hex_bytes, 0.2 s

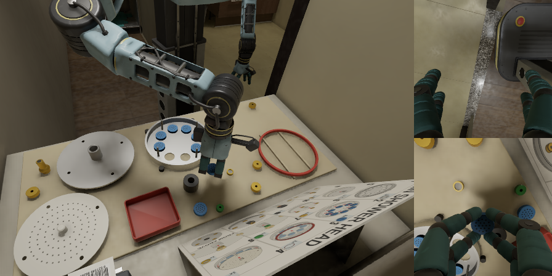R 54 481 349, 1 100 -1, -22 0 -97, 4, tips 20 -9 129, 19 11 130, -19 8 129, -19 -11 130. L 233 719 1095, 0 100 0, -80 0 -59, 112, tips 19 66 131, 19 -66 131, -19 -66 131, -19 66 131. Base. Camera 1358, 6 73 68, 100 -8 0

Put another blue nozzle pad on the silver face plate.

59672C7DE7F3802855FFF800800800800800800800800800800800800800800800800800800000800800800800800800800800800800800800800800800
